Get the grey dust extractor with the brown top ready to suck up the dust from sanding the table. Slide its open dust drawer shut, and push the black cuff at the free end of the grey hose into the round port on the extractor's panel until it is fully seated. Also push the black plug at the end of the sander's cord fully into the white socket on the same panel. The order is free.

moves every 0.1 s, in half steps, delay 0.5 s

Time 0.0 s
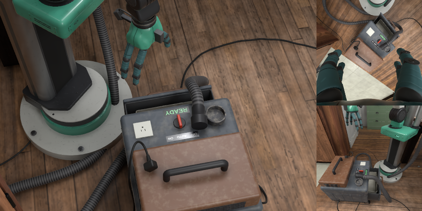C557 R488776466500600500556500583126t518426647i518574647m482574647r482426647e444677516

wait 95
R511528509500504500500t500502500i500498500m500498500r500502500
R523556520500510500500t500512500i500488500m500488500r500512500
R533578529499518498500
R535584531498524494500t500510499i500489499m500489499r500511499
R536590532495530491500t500507499i500490499m500490499r500510499
R538594534494536489500t500506500i500489500m500489500r500511500
R537594536493542485500t500506500i500488500m500488500r500512500
R537594536493544484500t500506500i500487500m500487500r500513500
R537594536494544481500t500507500i500488500m500488500r500512500
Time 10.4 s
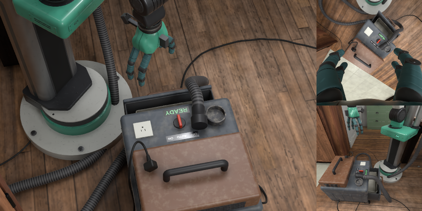C557 R493788470501600500563500578109t518437647i518563647m482563647r482437647e451680513

R539594536496544480500t500508500i500495500m500495500r500505500
R538596534497544478500t500509500i500495500m500495500r500505500
R538594534499542477500t500509500
R536590532499538479500t500498500i500498500m500498500r500502500
R536586532501534483500t500507500i500485498m500485498r500515498
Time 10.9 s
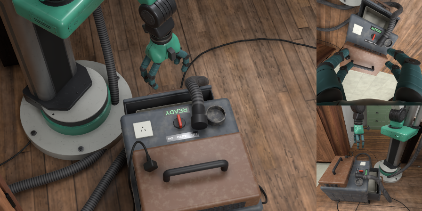C557 R503812479510599492586495551083t518447646i518546646m482546646r482454646e465688510

R533582529503526484500t500504500i500499500m500499500r500501500
R530576522503520484500t500512499i500487498m500487498r500513498
R527570512503516489500t500501500i500506501m500506501r500494501
R525566505501512491500
R520558498
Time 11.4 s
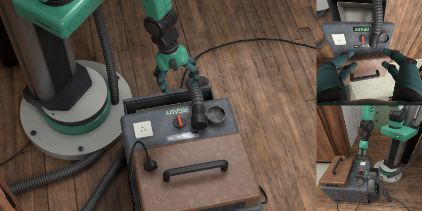C557 R514838488524596484596478515067t518455647i518538646m482538646r482462646e484705507

R515548495499502498500t500499500
R509528495
hold
hold
R500500500
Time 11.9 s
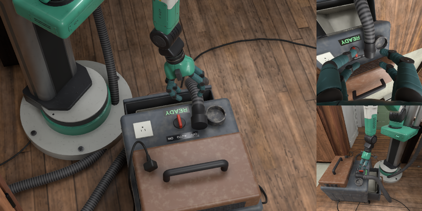C557 R521856491531593482595469502060t518461647i518537647m482537647r482463647e495722505

hold
hold
hold
hold
hold
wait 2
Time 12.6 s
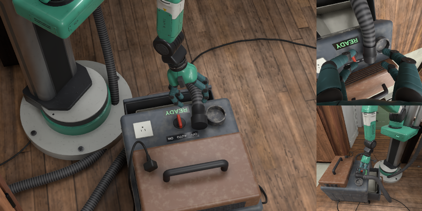C557 R522860490530593481595469501061t518461646i518538647m482538647r482462647e497726505

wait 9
R506520498502500499500
R513540494504500499500
R515550493
R515544493502500499500
R513540494
R513534494
R509528495
R508522498
R503514497
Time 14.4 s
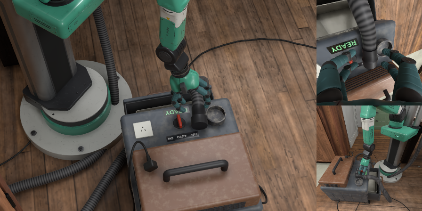C557 R525868489531594483595469501061t518461646i518539647m482539647r482461647e500734503

hold
R500500500
Rt500505500i500495500m500495500r500505500
hold
Rt500505500i500495500m500495500r500505500
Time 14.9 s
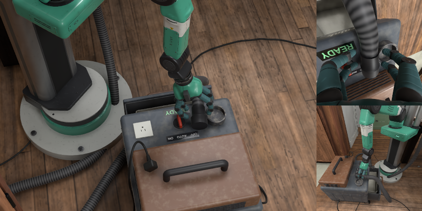C557 R527875488531594483595469501061t518461646i518539647m482539647r482462647e501741501

Rt500505500i500495500m500495500r500505500
Rt500505500i500495500m500495500r500505500
Rt500505500i500495500m500495500r500505500
Rt500505500i500495500m500495500r500505500
Rt500505500i500495500m500500499r500505500
Rt500505500i500495500m500501500r500501500
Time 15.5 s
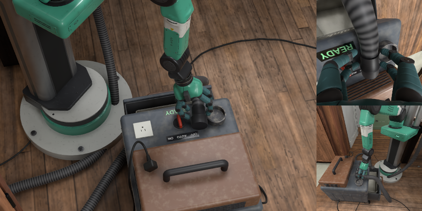C557 R527875488531594483595469501050t518467647i518533647m482533647r482467647e501741501

Rt500511497i500483495m500482495r500517495
Rt500523491i500466486m500464487r500534486
Rt500526489i500462483m500461484r500537484
Rt500523491i500465485m500465486r500533486
Ri500465486
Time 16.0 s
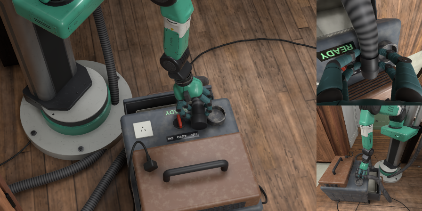C557 R527875488531594483595469501040t518473647i518529647m482532647r482471647e501741501

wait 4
R500482500
R500466500502502499500
R499460498509506495500
R499468498518510490500
R501476497523514488500t500526490i500461483m500462484r500537484
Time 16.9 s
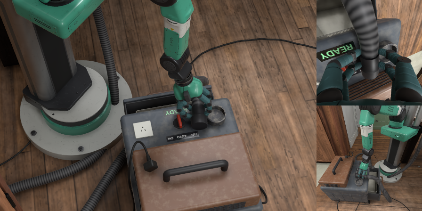C557 R527875488531594483595469501038t518474646i518528647m482529646r482473646e501741501

R501480497527516485500t500529487i500457479m500458480r500540480
R501482497530516484500t500532485i500454476m500454477r500544477
R503482497534518481500
R505484496536522480500
R503486497539522479500
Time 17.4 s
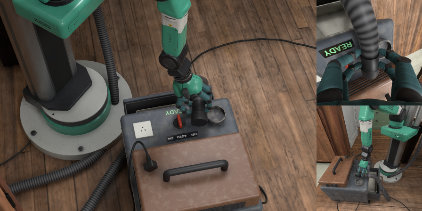C557 R527868488535593489593465493038t518474646i518528647m482529646r482474646e497734498

R505486496539522479500
R505488496541522476500
R508490498541524476500
R508490498539524477500
R510490497539522479500
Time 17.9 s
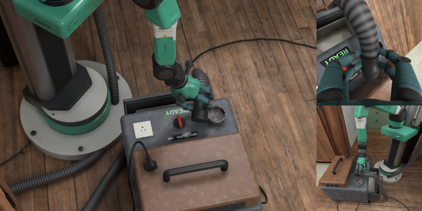C557 R529863488550586509582456464037t518474646i518528646m482529646r482474646e490734488

R510492497539522477500
R510494497541524476500
R511494496539524477500
R513494496539522477500
R514494498539522477500
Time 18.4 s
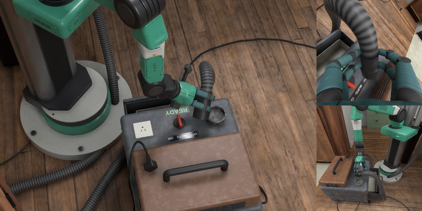C557 R531860487569569524564459435037t518474647i518527646m482528646r482474646e483741478

R514496498541524476500
R516500499541524478500
R520504498539524477500
R523508499537522477500
R516516499528516482500
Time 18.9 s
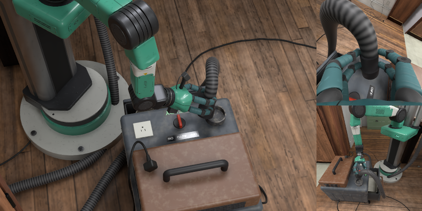C557 R534858487584547528544472415037t518473647i518527646m482528646r482474646e480754471

R509520501516510491500
R504516499
R500506500506504498500
hold
R500498500
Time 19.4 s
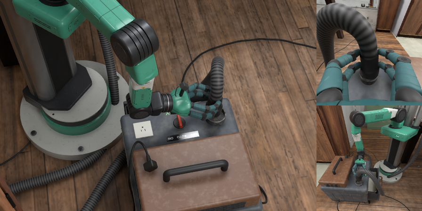C557 R540858486595522522523496403037t518474647i518527646m482528646r482474646e481770471

hold
hold
hold
hold
hold
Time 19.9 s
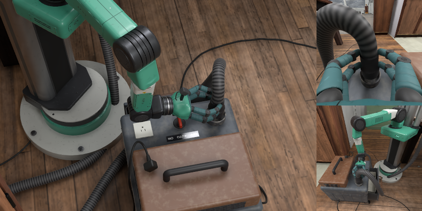C557 R540861486596519519520500402037t518474647i518527646m482528646r482474646e481773472

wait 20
Ri500456478
hold
hold
hold
hold
hold
hold
R500500500
R497502499504500494500
R496502499506502492500
R494502500505502490500
R496502499504502492500
R497506499
R500508500
R500510500
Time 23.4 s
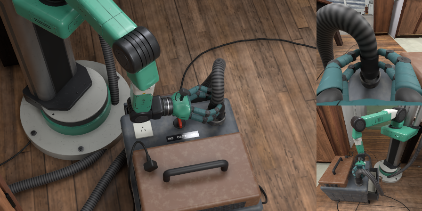C557 R540861486597516520520500402037t518473647i518527646m482528646r482474646e481775472

R500510500
R500510500
R500510500
R500512500
R500512500
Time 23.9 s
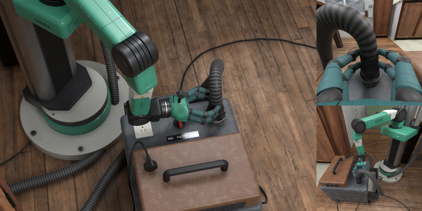C557 R539863486597513520520500402037t518473647i518527646m482528646r482474646e480779471

R500510500
R500510500
R500508500
R500506500
R500504500
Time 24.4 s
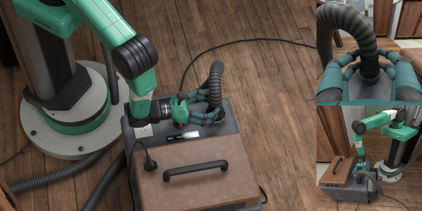C557 R539866486597513520520501402037t518473647i518527646m482528646r482474646e480782472

R500506500
R500506500
R498506501
R498508501
R498510501
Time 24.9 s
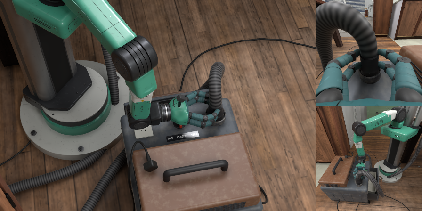C557 R540868486597513520520501402037t518473647i518527646m482528646r482474646e480784472

R498512501
R500500500
hold
hold
hold
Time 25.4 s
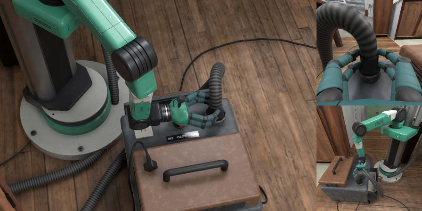C557 R540868485597513520520500402037t518473647i518527646m482528646r482473646e479785472

hold
hold
R494494500
R494492500
R494490500
R494492500501500496500
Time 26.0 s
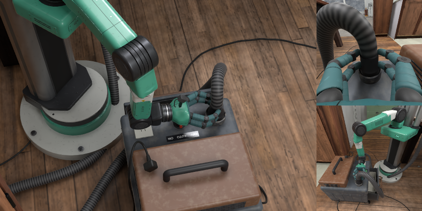C557 R540868486597514520520501402037t518473647i518527646m482528646r482473646e480784472

hold
hold
hold
R494494500499498496500t500532485i500457479m500456478r500543478
Rt500522491i500470488m500468488r500530488
Rt500501498i500495499m500493498r500505498
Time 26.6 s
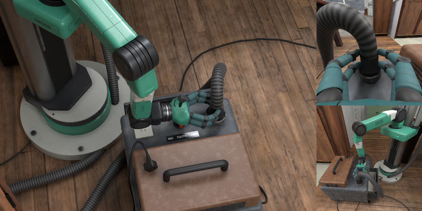C557 R540868486597514519520501402037t518473647i518526646m482528646r482473646e480784472

Rt500489499i500512501m500510500r500488500
R494496502t500487499i500515501m500513500r500486500
Rt500486500i500516500m500514500r500485500
Rt500494500i500508500m500508500r500493500
Rt500499500i500502500m500502500r500499500
Ri500499500m500499500
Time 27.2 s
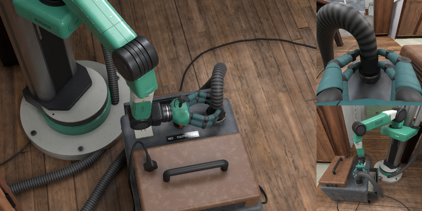C557 R540868486597514520520501402040t518472646i518528646m482530646r482471646e480784472

hold
Ri500499500
hold
hold
hold
hold
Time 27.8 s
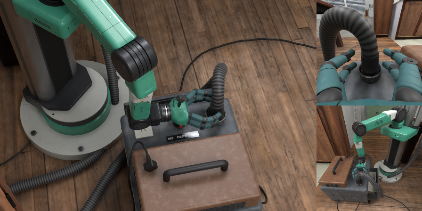C557 R539868486597513520520501402065t518459646i518540646m482541646r482460646e479784472

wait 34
R497498499
R480492496
R459484490499502503500t500506500i500495500m500494500r500505500
R444476483494502508500t500505500m500490500
R441472475487504517500i500495500m500495500
R448470471475502527500t500504500i500495500m500495500r500505500
R458470469464498533500t500504500i500495500m500497500r500505500
R467472469459492535500t500504500i500495500
R473476469457490535500t500503500i500495500m500495500r500505500
R477478470456486533500t500512498i500482496m500481496r500518496
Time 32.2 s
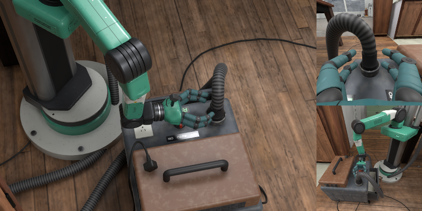C557 R531864483597517518519498402057t518464646i518537646m482535646r482463646e473776465

R481478473456482531500t500504500i500494499m500494499r500506499
R481478475457480531500t500499501i500503501m500503501r500498501
R483480474460478532500i500509502m500510502
R486482475460478532500
R486482475462476531500
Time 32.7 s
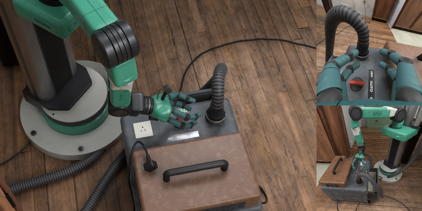C557 R521858475587549511527472408045t518469646i518530646m482530646r482469646e469750464

R486482475462474531500
R486482475464472533500r500499500
R486482475465472535500
R485480473468470536500
R483482474470470537500
